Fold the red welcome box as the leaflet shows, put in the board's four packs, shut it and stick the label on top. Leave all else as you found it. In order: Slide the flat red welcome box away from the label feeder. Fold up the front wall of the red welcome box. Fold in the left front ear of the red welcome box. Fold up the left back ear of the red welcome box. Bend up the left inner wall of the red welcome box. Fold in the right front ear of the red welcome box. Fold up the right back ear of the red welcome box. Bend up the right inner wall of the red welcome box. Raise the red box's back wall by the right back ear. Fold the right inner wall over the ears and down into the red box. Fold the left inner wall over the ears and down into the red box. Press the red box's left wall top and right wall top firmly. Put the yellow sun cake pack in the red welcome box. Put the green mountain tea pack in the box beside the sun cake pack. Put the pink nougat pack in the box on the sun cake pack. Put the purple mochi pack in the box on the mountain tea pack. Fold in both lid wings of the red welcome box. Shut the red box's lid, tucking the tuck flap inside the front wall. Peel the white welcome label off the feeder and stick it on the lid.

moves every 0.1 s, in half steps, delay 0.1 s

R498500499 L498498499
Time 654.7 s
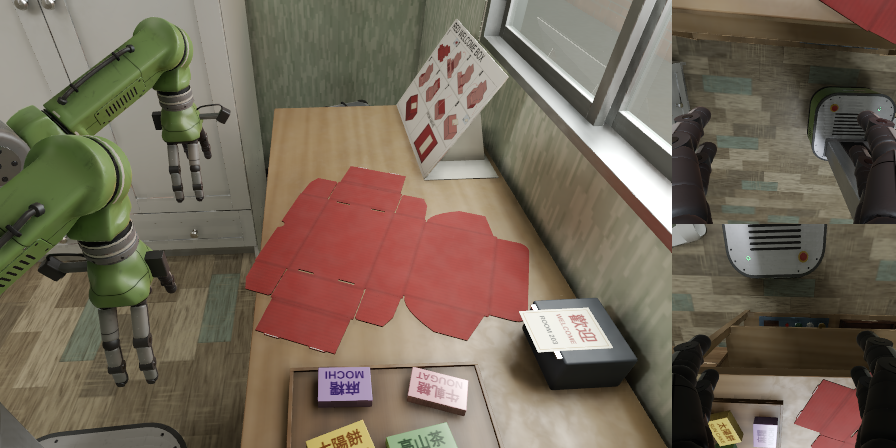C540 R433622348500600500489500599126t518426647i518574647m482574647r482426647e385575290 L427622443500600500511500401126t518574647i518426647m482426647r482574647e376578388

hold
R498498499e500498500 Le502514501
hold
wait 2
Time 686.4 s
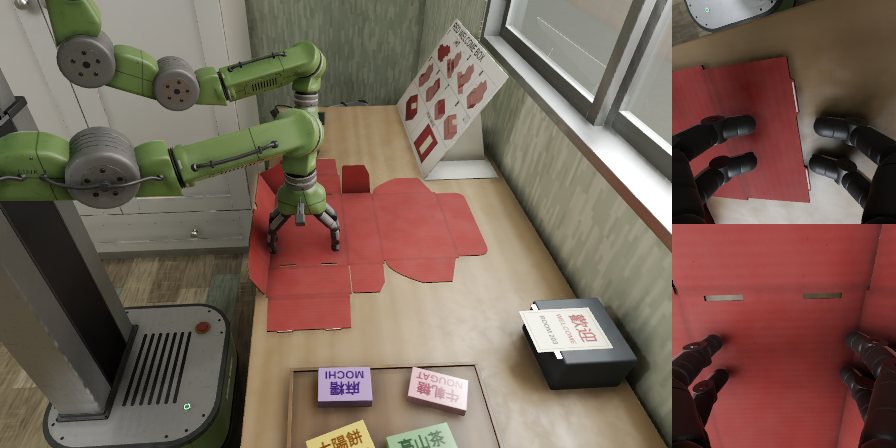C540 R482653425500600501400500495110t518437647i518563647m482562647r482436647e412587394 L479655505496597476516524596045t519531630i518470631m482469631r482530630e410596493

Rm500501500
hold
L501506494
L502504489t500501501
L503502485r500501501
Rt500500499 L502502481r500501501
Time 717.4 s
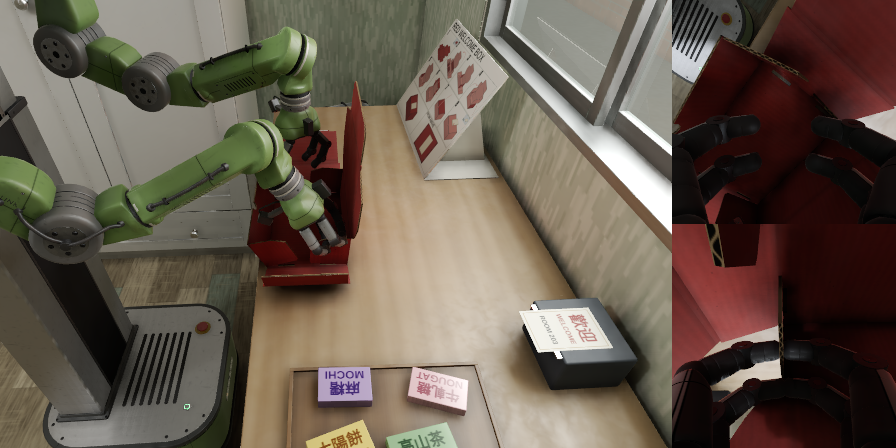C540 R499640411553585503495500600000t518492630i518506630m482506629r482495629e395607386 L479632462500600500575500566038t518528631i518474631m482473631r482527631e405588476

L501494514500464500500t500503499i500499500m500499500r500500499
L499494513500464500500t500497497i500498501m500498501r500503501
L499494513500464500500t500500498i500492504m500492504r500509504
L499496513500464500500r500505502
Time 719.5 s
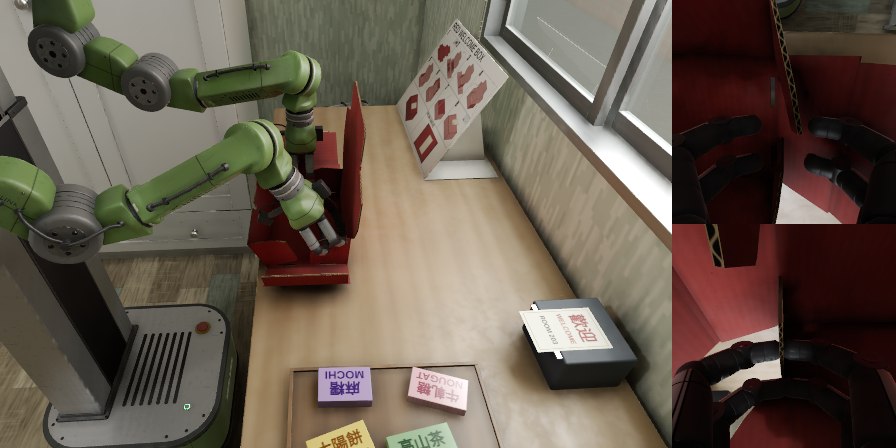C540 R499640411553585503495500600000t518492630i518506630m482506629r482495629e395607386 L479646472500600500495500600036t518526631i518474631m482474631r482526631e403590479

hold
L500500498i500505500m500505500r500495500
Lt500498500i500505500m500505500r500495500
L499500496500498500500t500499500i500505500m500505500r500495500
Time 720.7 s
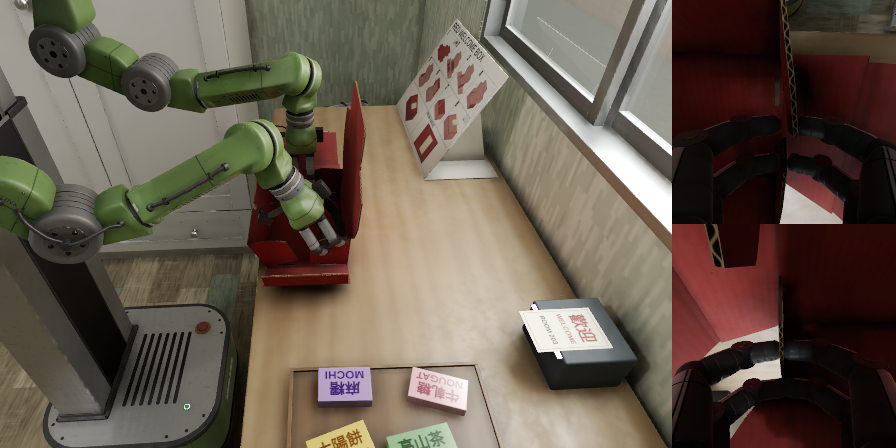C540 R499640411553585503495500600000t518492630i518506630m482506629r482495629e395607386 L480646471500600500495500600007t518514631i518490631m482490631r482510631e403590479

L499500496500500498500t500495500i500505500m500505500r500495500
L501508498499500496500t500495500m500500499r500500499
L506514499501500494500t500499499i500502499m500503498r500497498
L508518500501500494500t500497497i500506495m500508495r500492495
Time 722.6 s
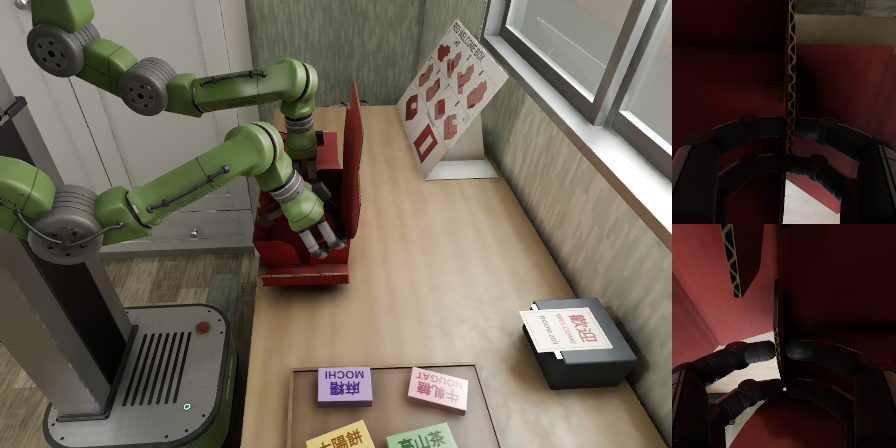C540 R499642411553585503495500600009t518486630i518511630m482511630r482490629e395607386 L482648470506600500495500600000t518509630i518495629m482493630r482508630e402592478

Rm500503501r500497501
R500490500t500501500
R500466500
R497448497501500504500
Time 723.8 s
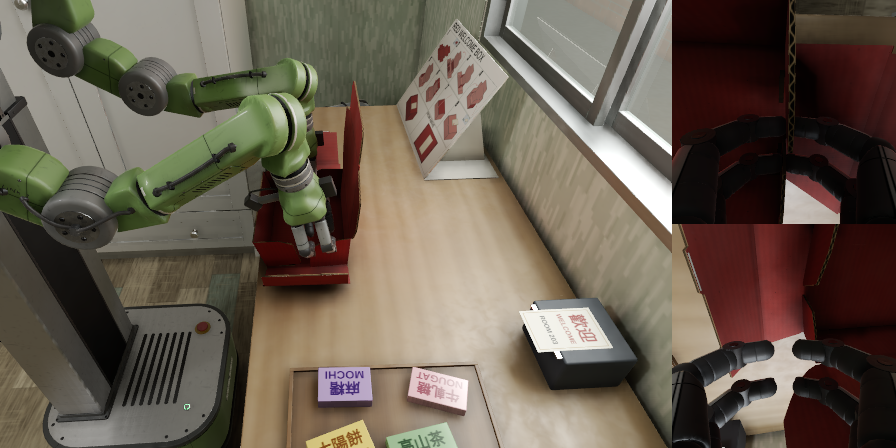C540 R492627396521596515494486599014t518485631i518515630m482515631r482486630e407598384 L482648470506600500495500600000t518510630i518495629m482493630r482508630e402592478

R479490447510498535500
R484494442511498530500
R488504431513498522500
R494518423513498513500
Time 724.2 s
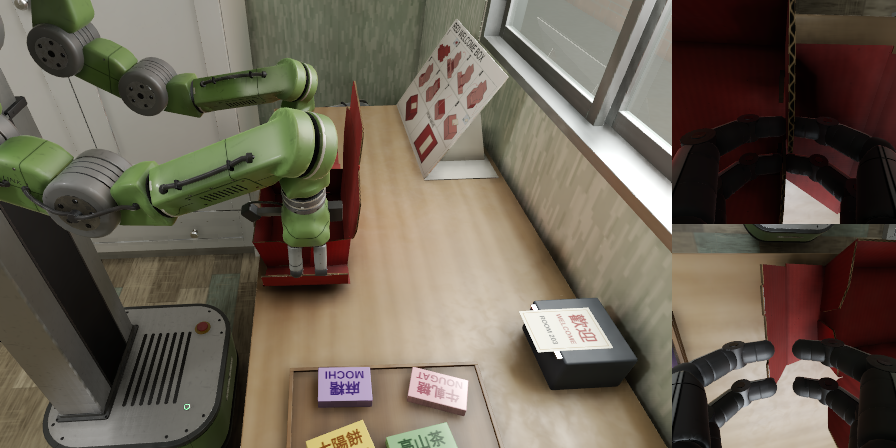C540 R487625383498597525496475597014t518485631i518515630m482515631r482486630e415588379 L482648470506600500495500600000t518509630i518495629m482493630r482508630e402592478

R500532422512500507500
R502546430509500504500
R501560451506500501500
R499570471
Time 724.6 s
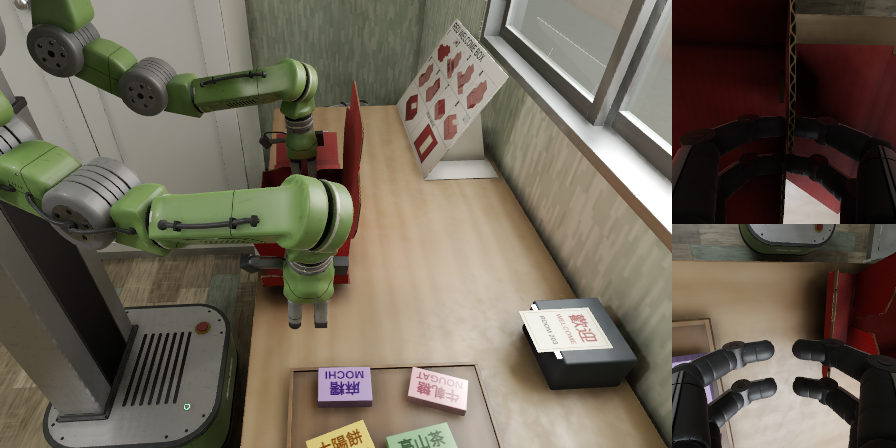C540 R487633367493594534497466594014t518485631i518515630m482515631r482486630e419586371 L482648470506600500495500600000t518509630i518495629m482493630r482508630e402592478

R501578485
R501568496
R500536500
R498508500
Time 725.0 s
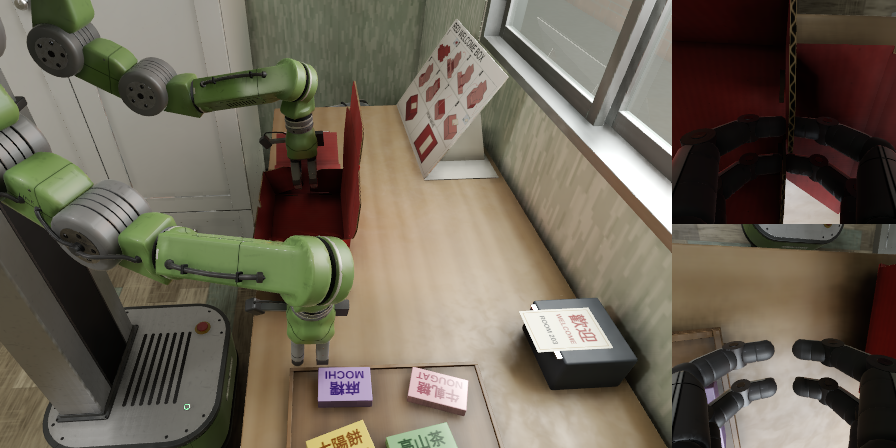C540 R487649364493594534497465594014t518485631i518515630m482515631r482486630e420594369 L482648470506600500495500600000t518509630i518495629m482493630r482507630e402592478

hold
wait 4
R499498502
hold
hold
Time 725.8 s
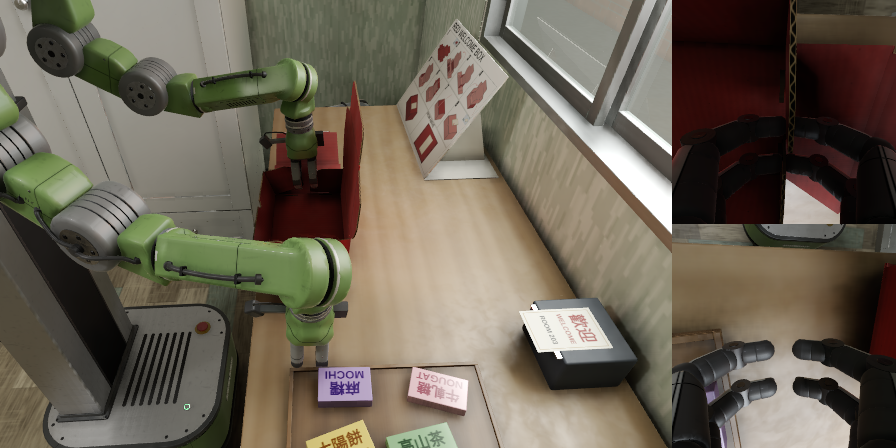C540 R487649364493594534497466594014t518485631i518515630m482515631r482486630e419594370 L482648470506600500495500600000t518509630i518495629m482493630r482507630e402592478

R498488525510500500500t500498500i500502500m500502500r500498500
R497476550519500502500t500493500i500507500m500507500r500492500
R496476561519500502500t500489500i500511500m500511500r500489500
R496480563515502501500
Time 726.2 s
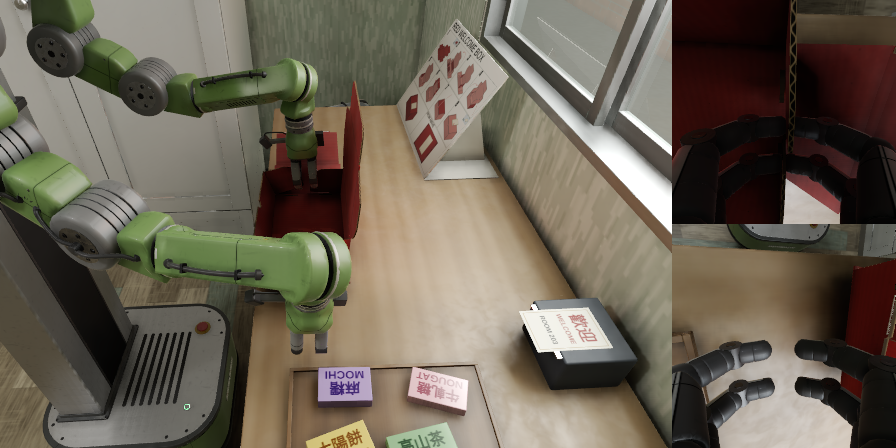C540 R487645371493591542497458591021t518481631i518518630m482518631r482482630e419594370 L482648470506600500495500600000t518509630i518495629m482493630r482507630e402592478

R496482563510502500500 L499516502500500498500
R497480564508500500500m500504500 L499522502501500496500
R496480563506500501500 L499528504501500494500
R497478558504500501500 L499532504501500494500
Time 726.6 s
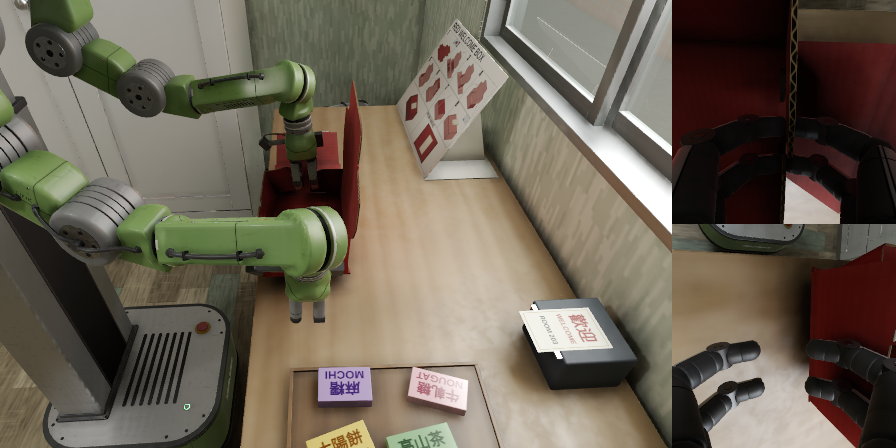C540 R486641385493587548498451587036t518474631i518526630m482526631r482475630e416596374 L482649470509600501495500600000t518509630i518495629m482493630r482507630e401593479

R497486538 L499532504501498494500
L499532502501498494500
L497530503501500494500
L497530503501500496500
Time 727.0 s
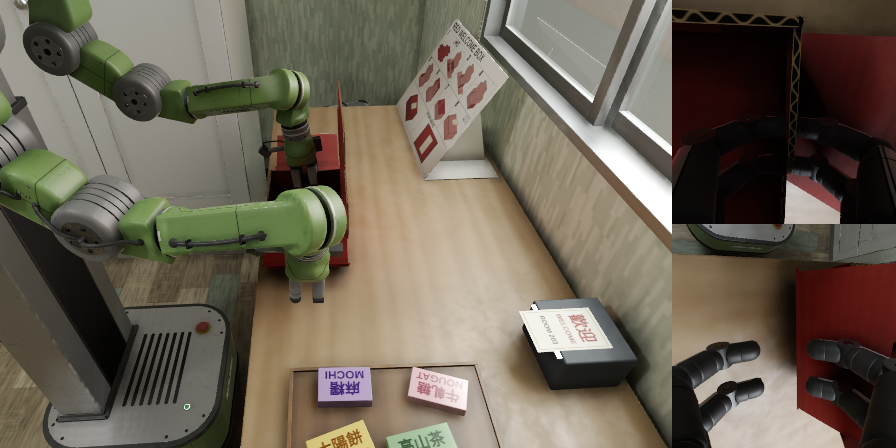C540 R485639391493587550498450587036t518474631i518526630m482526630r482474630e415596376 L483652470515599501495500600000t518510630i518495629m482493630r482508630e398595479

hold
L495522503500500500500
hold
hold
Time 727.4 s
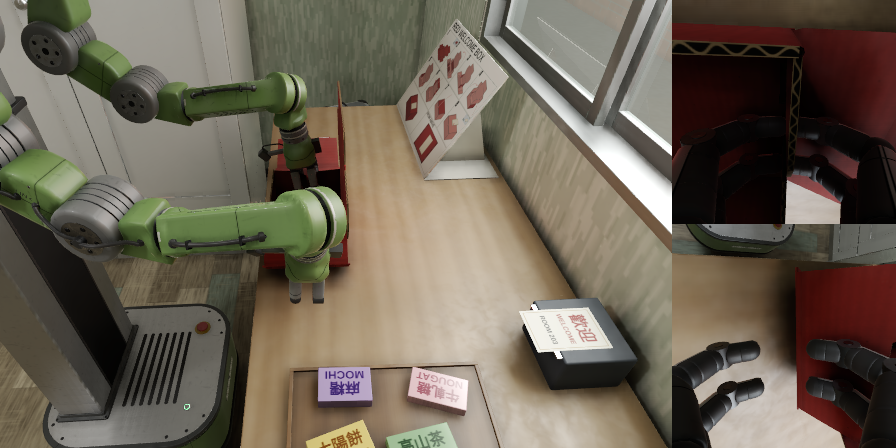C540 R485639391493586550498450587036t518474631i518526630m482526630r482474630e415596376 L484654470519598501495500600000t518509629i518495629m482493630r482507629e396596479

R500492525 L495514503
R499482549 L497508503
R496482554 L499502502
R495486548 L498496500
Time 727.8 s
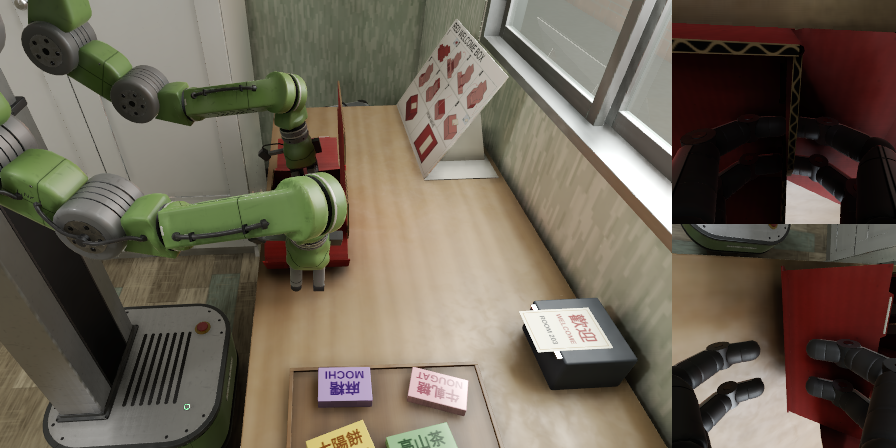C540 R485637398493586550498450587036t518474631i518526630m482526630r482474630e415597377 L484653470518598501495500600000t518509629i518495629m482493630r482507630e396596479

R496490544m500500501 L500496500
R495494540m500500501
R495500540 L498500500
R497508540
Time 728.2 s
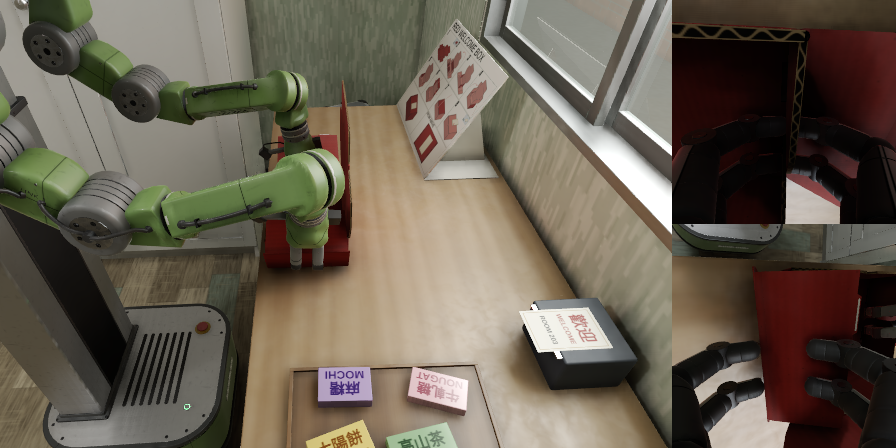C540 R485635407493587550498450587036t518474631i518526630m482525630r482474630e414598380 L484653470518598501495500600000t518510630i518495630m482493631r482507630e396596479

R498516533
R496522526496500499500m500502501
R498526517485500497500r500498502
R498530509475498498500r500495504
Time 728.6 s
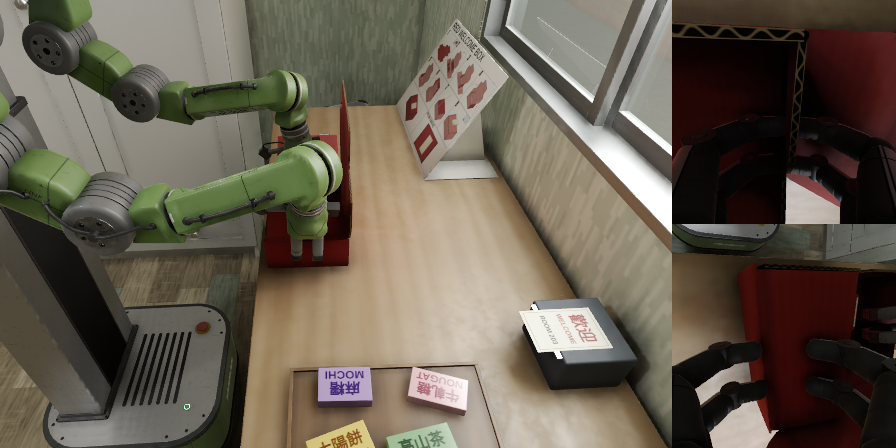C540 R484638414494588547498453588035t518475630i518526630m482527631r482479626e414599382 L484653470518598501495500600000t518510630i518495630m482493631r482508630e396596479

R497532505469498497500r500492506
R497538505467498498500m500498500r500489509
R497544505465498498500r500487511
R497550505465498500500r500484514
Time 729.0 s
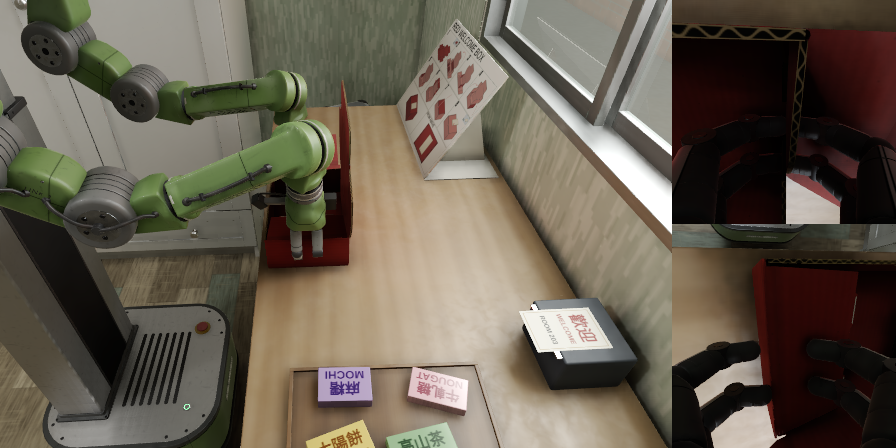C540 R485641413499597525496475597036t518474631i518526630m482528631r482482621e412599386 L484653470518598501495500600000t518510630i518495630m482493631r482508631e397596479

R495558505466498502500i500500501m500497500r500482517
R495564505470498503500r500479520
R495562505481498507500i500501502m500498500r500478522 Lt500493496m500513491r500486491
R506504501500500502500r500480523 L506504501
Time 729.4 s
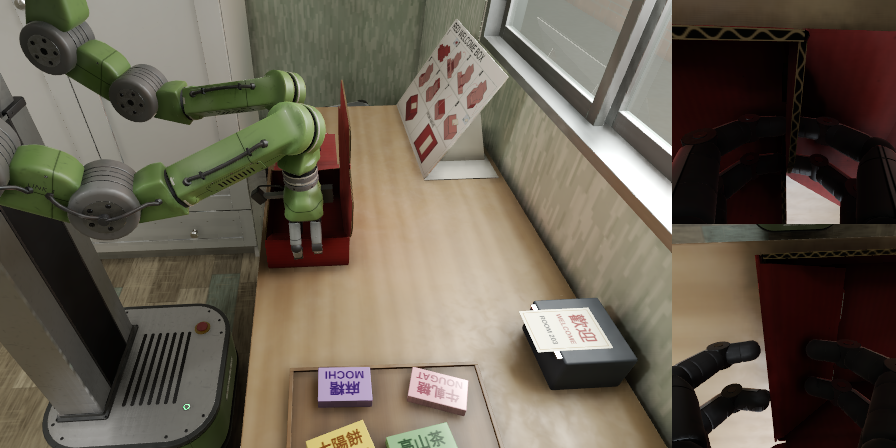C540 R485643413505600502496498600036t518474631i518525629m482525631r482479616e412599390 L483653470518598501495500600000t518510630i518495630m482493631r482508631e397596479

R506504499505500503500i500501502
Rm500501500r500485515
Rr500506497
Rr500511493
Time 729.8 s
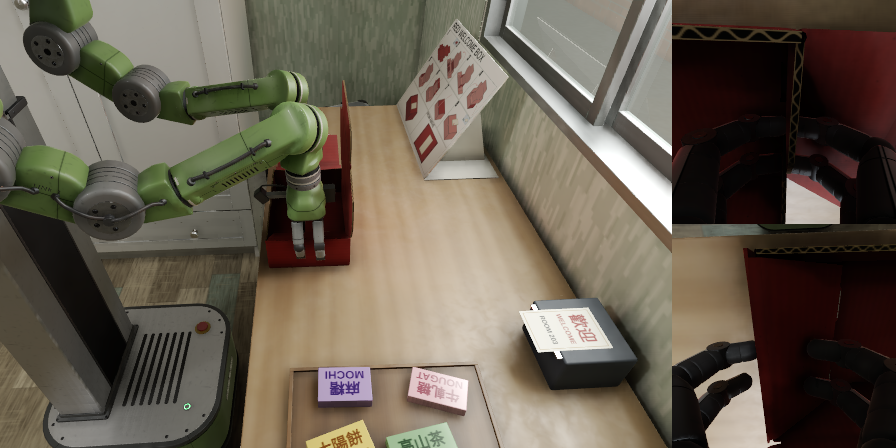C540 R487644414504600503496497600037t518474631i518526630m482525631r482462638e412599390 L484653470518598501495500600000t518510630i518495630m482493630r482508630e396596479

Rt500503500i500497500m500497499r500502501
R497508497499500502500t500505499i500494498m500493498r500501503
R495512495497498503500
R495514495497498503500i500494498
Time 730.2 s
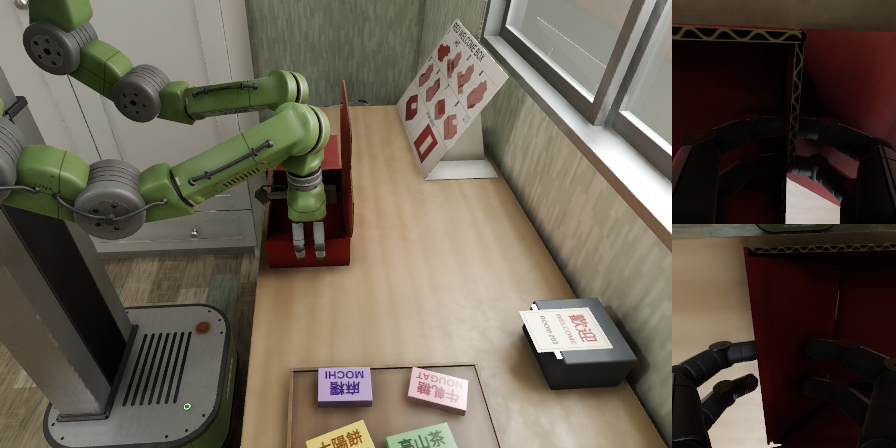C540 R486644414503600503496498600033t518476630i518525630m482523630r482468637e412599390 L484653470518598501495500600000t518510630i518495630m482493630r482508630e397596479

R495516495497500505500i500497499
R495516495497500505500
R495514495497500503500m500499500
Ri500499500
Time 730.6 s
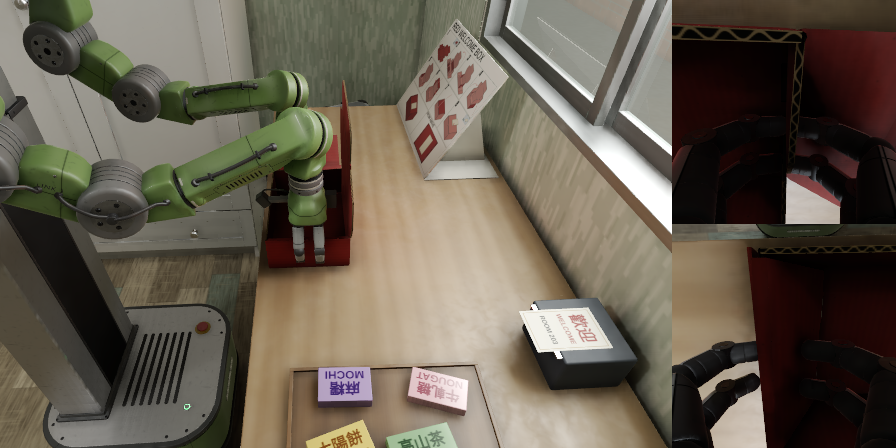C540 R486647413501600501495499600028t518478630i518521629m482520628r482469637e413599391 L484653470518598501495500600000t518510630i518495630m482493630r482508630e397596479

hold
Rt500502500i500498500m500498501r500502498
Rr500501498
R497506497r500501498
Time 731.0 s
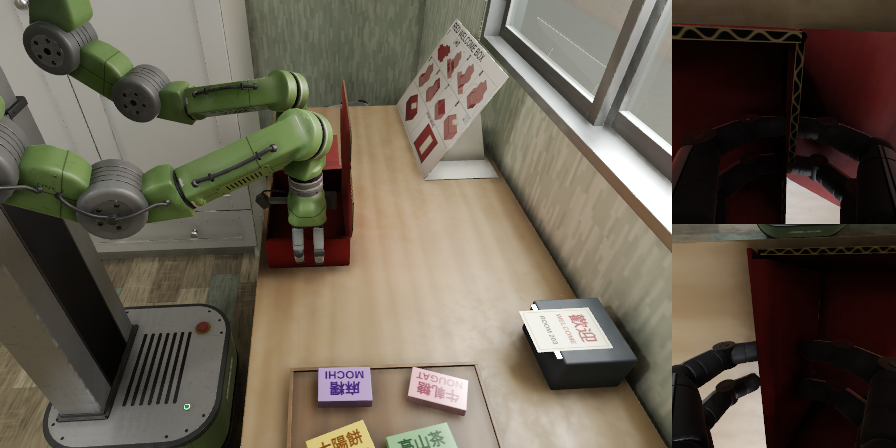C540 R485647413500600500495500600026t518479630i518521629m482520629r482471637e413599391 L484653470518598501495500600000t518510630i518495630m482493630r482508630e397596479

R497516497t500502499i500498499m500498500r500501498
R499522494t500503499i500496499m500496500r500503498
R498514492t500504499i500496498m500495499r500504497
R498506492i500495498m500494499r500504497
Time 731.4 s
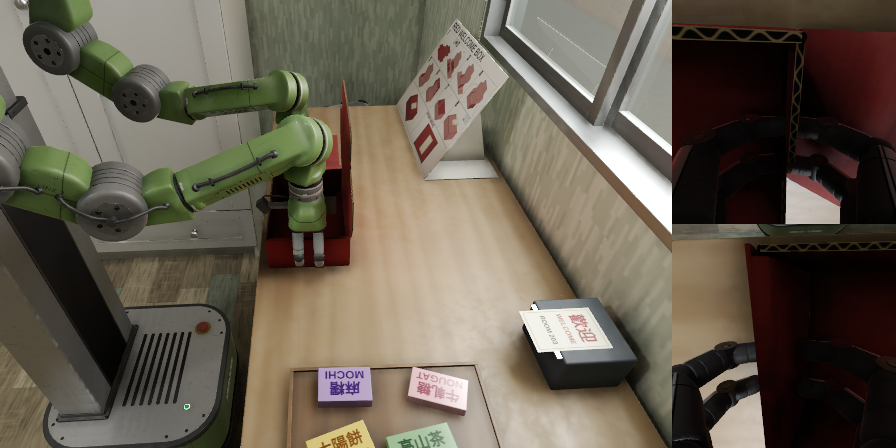C540 R485650413500600500495500600022t518481629i518519628m482519629r482473634e413600391 L484653470518598501495500600000t518510630i518495630m482493630r482508630e397596479

R498502492t500506499i500493498m500492498r500506494
R498502492i500492498m500491498r500505494
R498502492t500506498i500491497m500490497r500505495
R500500492t500506498i500490496m500489496
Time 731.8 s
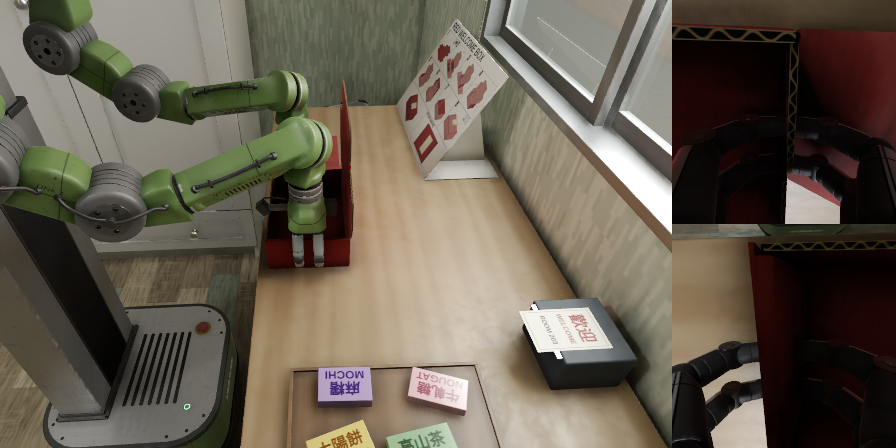C540 R485650412500600500495500600019t518483629i518517629m482517630r482479628e412600390 L484653470518598501495500600000t518510630i518495630m482493630r482508630e397596479

R500500490t500507497i500490495r500502499
R500500490i500489495m500488495r500502500
R500498490t500508496i500488494m500487494r500503499
hold
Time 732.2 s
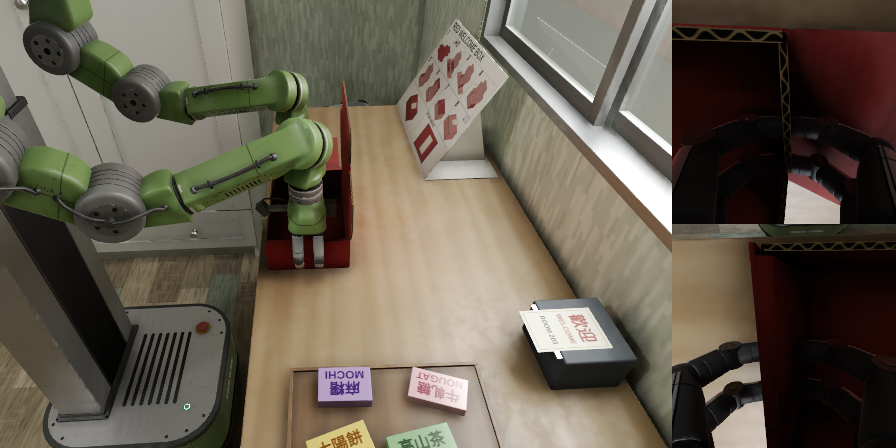C540 R485650411500600500495500600018t518483630i518517629m482517630r482481627e412600390 L484653470518598501495500600000t518510630i518495630m482493631r482508630e397596479

Rt500509495i500486492m500486492r500504498
R501498494
Rt500510495i500485491m500484492r500505498
R501500494
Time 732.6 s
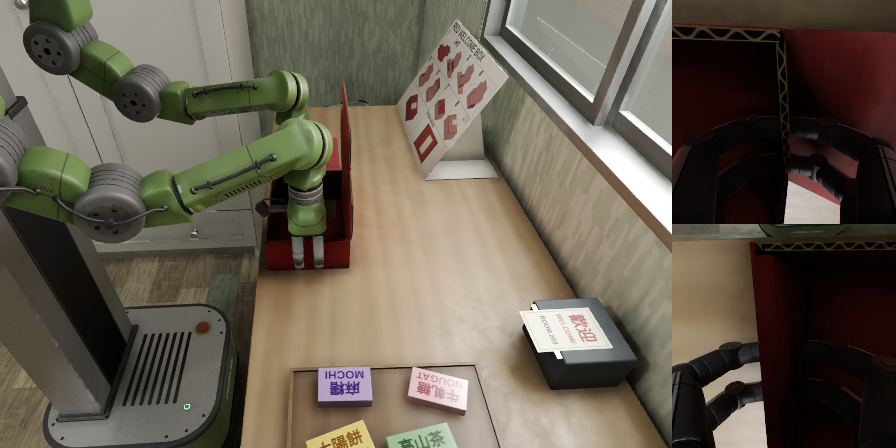C540 R485650411500600500495500600018t518483630i518517629m482517630r482482626e412600390 L484653470518598501495500600000t518509630i518495630m482493631r482508630e397596479

R501506494i500483490m500483491r500506498
R499512494t500511494m500483490r500506497
R499518496
R499520496t501511495i500486492m500486492r500506497
